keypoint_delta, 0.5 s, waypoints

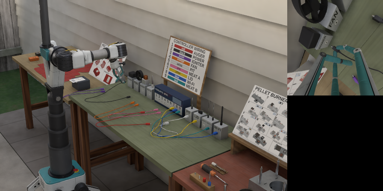R -161 1260 3200, 35 91 22, -76 42 -49, 38, tips 0 53 154, 10 6 201, -10 6 201. Base. Camera 1330, 0 40 92, 100 0 0

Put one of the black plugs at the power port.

R516520518487505495512493510t500500500i484498495m516498495 B500501500
